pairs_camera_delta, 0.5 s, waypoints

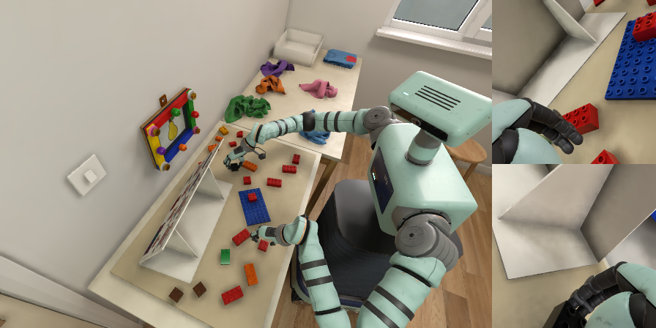R -50 12 1059, -6 64 77, -98 10 -17, 26, tips 13 21 104, 17 60 105, 4 61 105. L 65 269 838, -7 65 76, 94 30 -18, 41, tips 13 -12 105, 18 -66 106, 4 -67 105. Base. Camera 868, 6 -65 -76

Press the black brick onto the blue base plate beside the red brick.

R: position x=+48 y=+65 z=-76 rotation rx=-0.1 ry=-1.0 rz=-1.3 grip=-15 thumb thumb_x=+2 thumb_y=+19 thumb_z=-6 index index_x=+0 index_y=-15 index_z=-4 middle middle_x=+0 middle_y=-8 middle_z=-2 | L: position x=+0 y=+1 z=+0 rotation rx=+0.1 ry=+0.0 rz=-0.1 grip=-1 thumb thumb_x=+0 thumb_y=+0 thumb_z=+0 index index_x=+0 index_y=+0 index_z=+0 middle middle_x=+0 middle_y=-1 middle_z=+0
